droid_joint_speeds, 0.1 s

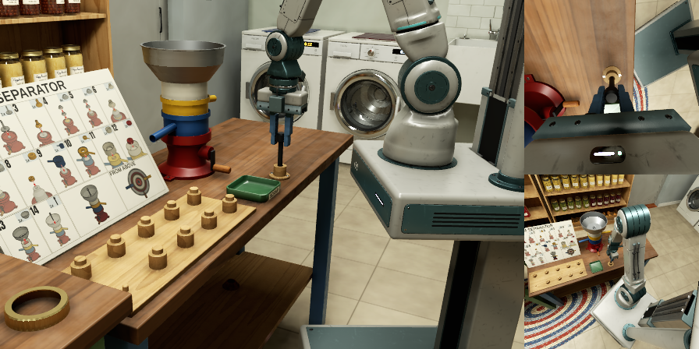R joints 13 19 -20 139 14 25 73, 323 -171 95, 0 0 -100, -89 46 0, 23. Torso joints 438. Base. Camera 452 1053 451, -7 -94 -34, -100 6 3

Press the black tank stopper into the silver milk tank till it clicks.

[-0.15, -0.23, -0.15, -0.02, -0.19, 0.24, 0.18, 1.00, 0.001, 0.000, 0.000, 0.00]
